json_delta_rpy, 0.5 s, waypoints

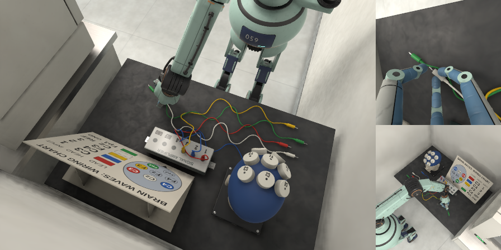R 481 -250 27, -20 -35 -91, 46 79 -41, 21, tips 0 -33 147, 11 1 145, -11 1 145. Base. Camera 897 37 839, -39 -17 -91, -39 92 -1

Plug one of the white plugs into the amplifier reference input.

{"arm": {"position": {"x": -3.3, "y": -5.6, "z": -0.1}, "rotation": {"roll": -0.1, "pitch": 0.1, "yaw": -0.1}, "grip": 0.04, "thumb": {"thumb_x": 0.0, "thumb_y": -0.2, "thumb_z": 0.0}, "index": {"index_x": -16.1, "index_y": -2.1, "index_z": -8.0}, "middle": {"middle_x": 16.8, "middle_y": -1.3, "middle_z": -8.7}}, "base": {"forward": 0.3, "left": -0.6, "turn_left": 0.0}}
